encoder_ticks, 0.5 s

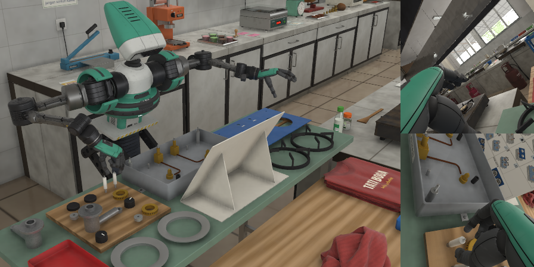R joints 115 109 -100 119 112 -67 -44, 382 -392 86, -1 -1 -100, 64 76 -1, 17, tips 15 25 124, 15 69 126, 6 43 74, -10 40 66, -21 39 60. L joints 119 101 -105 122 13 -49 78, 556 495 223, 64 30 -71, -64 -30 -71, 96, tips 15 12 123, 21 -106 124, 4 -106 125, -13 -107 122, -28 -104 102. Torso joints 187. Base. Camera 1584 -1305 872, -60 70 -40, 76 65 0
3351,3293,911,3400,3322,1286,1543,17,15,25,124,15,69,126,6,43,74,-10,40,66,-21,39,60,3399,3193,857,3440,2192,1494,2935,96,15,12,123,21,-106,124,4,-106,125,-13,-107,122,-28,-104,102,187,0,0,2048

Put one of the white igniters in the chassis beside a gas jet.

3335,3294,889,3399,3315,1319,1526,14,15,28,124,15,66,126,6,43,75,-10,40,66,-21,39,60,3399,3193,857,3439,2192,1494,2935,96,15,12,123,21,-106,124,4,-106,125,-13,-107,122,-28,-104,102,187,0,0,2048
